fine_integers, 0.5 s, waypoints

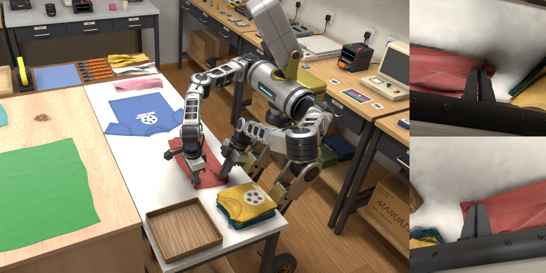R 462 112 886, -12 1 -99, -6 -100 0, 3. L 351 128 886, 36 -1 -93, 6 100 2, 4. Base. Camera 905 962 1767, -39 -71 -58, -89 45 5
46212,11218,88589,-31314,954,1926,264,35114,12821,88600,948,27746,86,403,0,0,0

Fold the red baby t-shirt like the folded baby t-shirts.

46627,7613,93396,-30677,1000,1967,0,33955,9179,93288,1021,27755,466,0,-3,1,-2
